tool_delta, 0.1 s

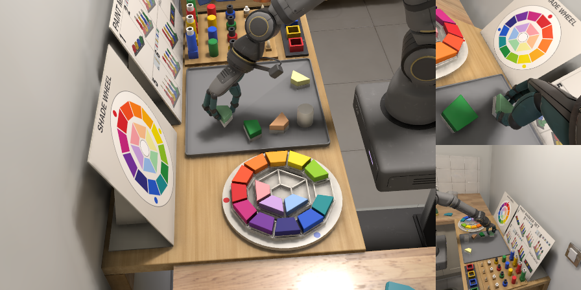R -51 815 840, 0 100 0, -92 0 -39, 23, tips 13 22 104, 19 57 105, 4 58 105. Base. Camera 865, -6 74 67, 100 8 0

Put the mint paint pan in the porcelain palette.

R510498468500500489485t502520494i498486496m500492498 B500500500
